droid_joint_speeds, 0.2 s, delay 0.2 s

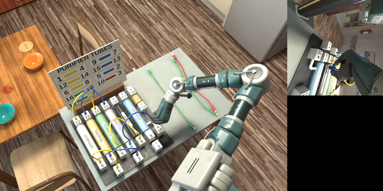R joints 33 104 -60 118 -34 49 24, 364 -301 929, 61 28 -74, -53 84 -12, 1, tips 15 35 124, 16 57 125, 7 45 63, -10 43 56, -22 42 51. Torso joints 690. Base. Camera 132 190 2092, 25 -43 -87, -87 -49 -1

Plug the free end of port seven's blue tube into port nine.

[0.30, -0.15, -0.78, 0.09, 0.84, -0.42, -1.09, 1.00, 0.000, 0.000, 0.000, 0.000, 0.000, 0.000, 0.000, 0.000, 0.000, 0.000, 0.000, 0.000, 0.000, 0.000, 0.000, 0.000, 0.000, 0.000, 0.00]
